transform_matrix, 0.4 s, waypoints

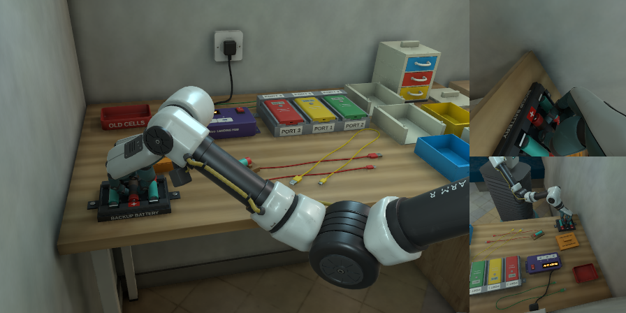R 650 -348 27, 18 -38 -91, 89 45 -1, 2, tips 14 37 123, 15 62 125, 7 45 62, -10 42 57, -22 41 51. Base. Camera 295 198 467, 24 -83 -50, -96 -29 2
matrix: -0.409 0.894 0.183 0.650 0.811 0.448 -0.377 -0.348 -0.419 -0.006 -0.908 0.027; gripper: 0.002; thumb: 0.014 0.037 0.123; index: 0.015 0.062 0.125; middle: 0.007 0.045 0.062; ring: -0.010 0.042 0.057; little: -0.022 0.041 0.051
base: 0.000 0.000 0.000

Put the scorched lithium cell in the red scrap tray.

matrix: -0.406 0.895 0.187 0.652 0.811 0.447 -0.378 -0.346 -0.422 -0.001 -0.907 0.042; gripper: 0.000; thumb: 0.023 0.082 0.094; index: 0.027 0.012 0.090; ring: -0.010 0.043 0.056; little: -0.021 0.040 0.053
base: 0.000 0.000 0.001
